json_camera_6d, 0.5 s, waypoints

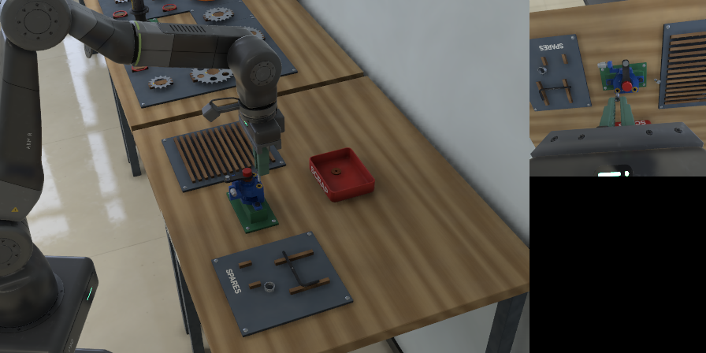R -6 -20 1329, 5 77 63, -33 -59 74, 9. Base. Camera 941, -5 -77 -63
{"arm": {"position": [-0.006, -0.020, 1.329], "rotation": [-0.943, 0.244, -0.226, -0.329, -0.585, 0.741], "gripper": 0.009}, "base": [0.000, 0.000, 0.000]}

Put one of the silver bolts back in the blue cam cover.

{"arm": {"position": [-0.006, -0.016, 1.332], "rotation": [-0.943, 0.245, -0.226, -0.329, -0.585, 0.741], "gripper": 0.000}, "base": [0.000, 0.000, 0.000]}
